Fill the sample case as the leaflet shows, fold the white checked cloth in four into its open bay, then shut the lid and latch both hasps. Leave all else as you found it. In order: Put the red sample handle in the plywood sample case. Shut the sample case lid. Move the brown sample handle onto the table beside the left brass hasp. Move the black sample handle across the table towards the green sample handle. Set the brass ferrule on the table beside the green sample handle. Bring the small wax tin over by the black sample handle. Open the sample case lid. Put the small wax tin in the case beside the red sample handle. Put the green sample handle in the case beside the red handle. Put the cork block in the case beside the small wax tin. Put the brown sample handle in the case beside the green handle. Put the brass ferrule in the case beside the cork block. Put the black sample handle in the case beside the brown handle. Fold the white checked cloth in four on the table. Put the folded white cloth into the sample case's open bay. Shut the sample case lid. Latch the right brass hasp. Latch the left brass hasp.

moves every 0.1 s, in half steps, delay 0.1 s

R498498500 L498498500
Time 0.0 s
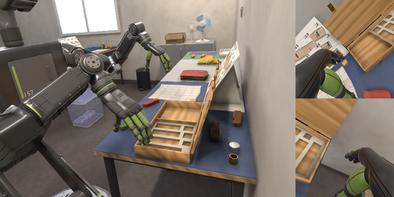C521 R482576381500600500588500452096t515488623i521606624m504606625r487607622l472604602e413550336 L506560498499600500412500548096t515512623i521394624m504394625r487393622l472396602e442559550

hold
R496500504502498500500
R495504508506498501500
R495508514512496503500 L496496498
R494512522516494505500e496506498
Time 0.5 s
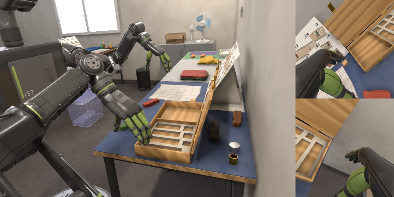C521 R481577382499600503588502453096t515488623i521606624m504606625r487607622l472604602e413550336 L506560498499600499412499548096t515512623i521394624m504394625r487393622l472396602e442559550

R492514527520492506500e496506498
R489514533526492506500e494514499
R486516541532492507500e490518497
R484514547535492509500e490516497
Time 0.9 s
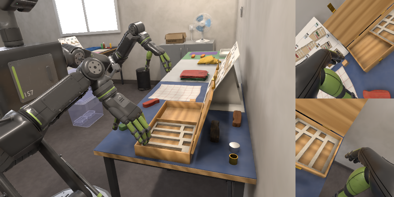C521 R480580389494598519590514459096t515488623i521606624m504606625r487607622l472604602e412553335 L506560498499600499412499548096t515512623i521394624m504394625r487393622l472396602e442559550

R481510553539492510500e490518497
R481504559545492510500e488522497
R478498562551492511500e486522497
R476488564557494511500e484526499
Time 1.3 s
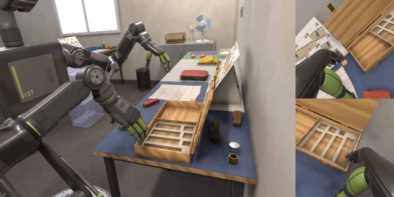C521 R476582403485587547591531472096t515488623i521606624m504606625r487607622l472604602e410557335 L506560498499600499413499548096t515512623i521394624m504394625r487393622l472396602e442559550

R476476562561498512500e482528498
R479464560565500514500e480530498
R483450555569502514500e480528498
R490440543575508517500e476530498 L498498500
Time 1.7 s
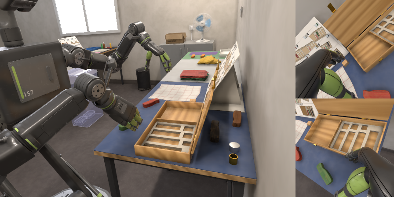C521 R471575418477555580587548492096t515488623i521606624m504606625r487607622l472604602e406562334 L505560498499600499412499548096t515512623i521394624m504394625r487393622l472396602e442559550

R497428530579512519500e474532498
R505418512580516521500e472534499
R515414491582520523500e470534499
R527414468584526526500e468534499
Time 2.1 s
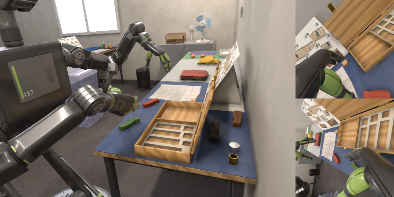C521 R472557424482498598580558515096t515488623i521606624m504606625r487607622l472604602e400569333 L506560498499600499412499548096t515512623i521394624m504394625r487393622l472396602e442559550

R537420445586530530500e466534501
R545430426585532534500e466532503
R546446408581532535500e466532503
R543466401579530537500e467532505
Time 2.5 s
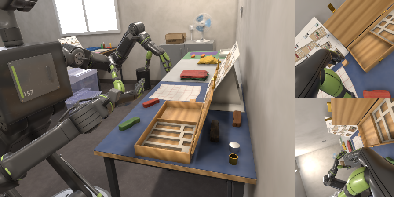C521 R482539410511440579572559535096t515488623i521606624m504606625r487607622l472604602e393576333 L506560498499600499412499548096t515512623i521394624m504394625r487393622l472396602e442558550

R537484403577524539500e469530507
R530498408573520539500e471528507
R526514412569518540500e471526507
R523532418566516544500e471526509
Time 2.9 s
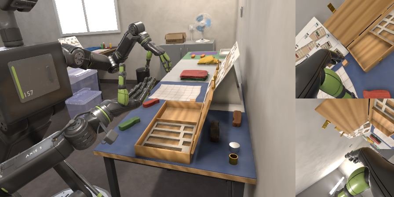C521 R491536388543416533564554555096t515488623i521606624m504606625r487607622l472604602e386582334 L506560498499600499412499548096t515512623i521394624m504394625r487393622l472396602e442559550

R519548425566512546500e471524511
R514562429564512548500
R513574427564512552500
R505580420567512556500e468512499
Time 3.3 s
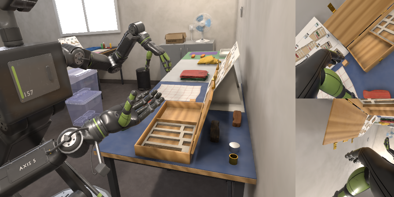C521 R497549370572431489553543573096t515488623i521606624m504606625r487607622l472604602e380586336 L506560498499600499412500548096t515512623i521394624m504394625r487393622l472396602e442559550

R496582411573512561500e466506493
R482582406576512565500e465496483
R466576409580514565500
R449566421580516565500
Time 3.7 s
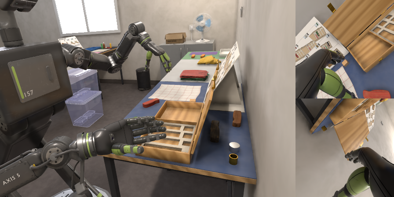C521 R495569349589486457545521587096t515488623i521606624m504606625r487607622l472604602e372587333 L506560498499600499413499548096t515512623i521394624m504394625r487393622l472396602e442559550

R433556438578516565500e464478473
R422544457575516563500e464480477
R412534476571514561500e466478477
R404522491567512558500e466474475
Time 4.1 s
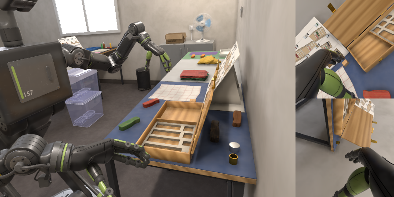C521 R480583338574552458553494585096t515488623i521606624m504606625r487607622l472604602e364582327 L506560498499600499412499548096t515512623i521394624m504394625r487393622l472396602e442559550

R400510501561510558500e466474477
R393498504555510555500e466474481
R390490498550512553500e461476484
R391486484540514548500e459480488
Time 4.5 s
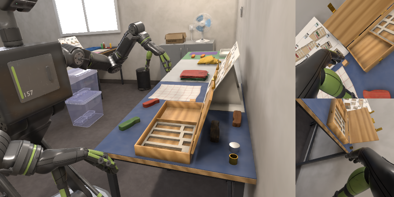C521 R456586339542589485565482574096t515488623i521606624m504606625r487607622l472604602e356577322 L505560498499600499412499548096t515512623i521394624m504394625r487393622l472396602e442559550

R406488470529518539500e458486494
R426494455517522530500e462492499
R440498448508524521500e466496503
R448500449505524516500e467500505
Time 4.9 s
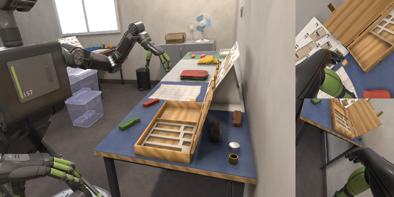C521 R436584333517599499578487561096t515488623i521606624m504606625r487607622l472604602e347574321 L505560498499600499412500548096t515512623i521394624m504394625r487393622l472396602e442559550

R454500454503522514500e469500505
R458500458501520512500e474496504
R461498462501518510500e476496504
R465496469501516510500e480496502
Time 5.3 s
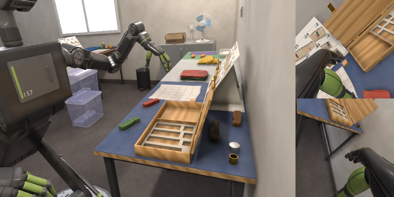C521 R426584323508600499588494547096t515488623i521606624m504606625r487607622l472604602e340574322 L505560498499600499412500548096t515512623i521394624m504394625r487393622l472396602e442559550

R468496475501514508500e482496502
R472496479501510506500e482496502
R477498484501508506500e488496501
R485498487499506506500e494496499
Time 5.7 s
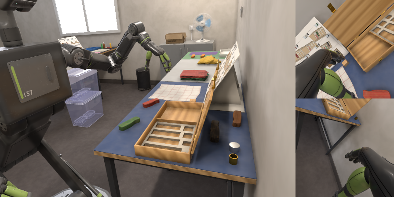C521 R419583318502600500592498539096t515488623i521606624m504606625r487607622l472604602e335573323 L505560498499600499412500548096t515512623i521394624m504394625r487393622l472396602e442559550

R491498491500504504500
R494498495
hold
hold
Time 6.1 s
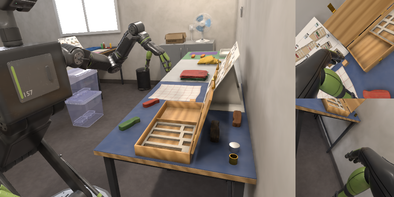C521 R417583317500600500593500536096t515488623i521606624m504606625r487607622l472604602e334572323 L505560498499600499412500548096t515512623i521394624m504394625r487393622l472396602e442559550

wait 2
Li501500500r500513502l500503502
Li502500500m501500500r501546492l502524507
Li502500500m502500500r502561468l506556494
Lr502549450l507561465
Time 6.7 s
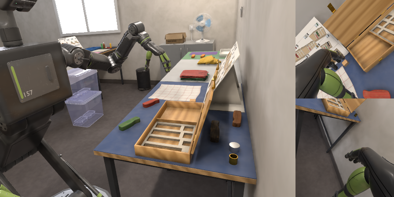C521 R417583317500600500593500537096t515488623i521606624m504606625r487607622l472604602e334572323 L505560498499600499412500548096t515512623i523395624m505394625r488426619l473412608e442559550

Lr502521458l504537454
Ll501509465
Ll500499488
Lr500499495l501499495
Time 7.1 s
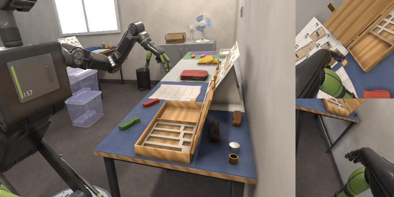C521 R417583317500600500593500537096t515488623i521606624m504606625r487607622l472604602e334572323 L505560498499600499412500548096t515512623i523394624m506394625r490461571l478462563e442559550

hold
Ri501500500r500487501l500497502
Ri502500500m501500500r500460494l502476507
Ri502500500m502500500r502439468l506444494
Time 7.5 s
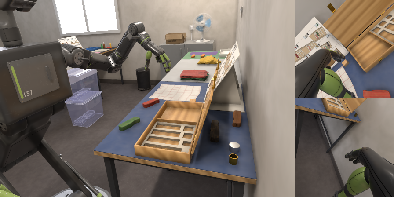C521 R417583317500600500593500537096t515488623i522605624m504606625r487598622l472602604e334572323 L505560498499600499412500548096t515512623i523394624m506394625r490460567l479461560e442559550

Rm502500500r503450451l507439465
Rr502477453l504463454
Rr501496475l501491465
Rr500500491l500501488
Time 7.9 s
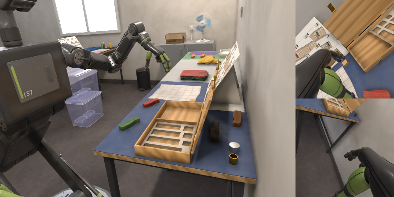C521 R417583317500600500593500537096t515488623i523606624m506606625r490540571l478537568e334572323 L505560498499600499412500548096t515512623i523394624m506394625r490460567l479461560e442559550

Rl501500498
Rl501500498 B497506504
B492518512
B485531521
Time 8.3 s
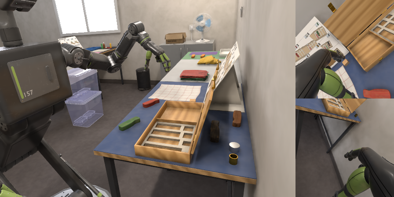C521 R418584318500600501593500537096t515488623i523606624m506606625r490540567l479538561e335572324 L505559500499600500412499548096t515512623i523394624m506394625r490460567l479461560e442559551

Rl500501499 B481538527
B482537526
B487528519
B494514508
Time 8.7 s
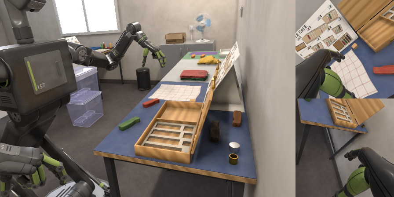C521 R428582341500600499590500544096t515488623i523606624m506606625r490540566l479539560e344572337 L501560529499600499409500541096t515512623i523394624m506394625r490460567l479461560e434559572

B503508502
B512514502
B520526505
B527537507
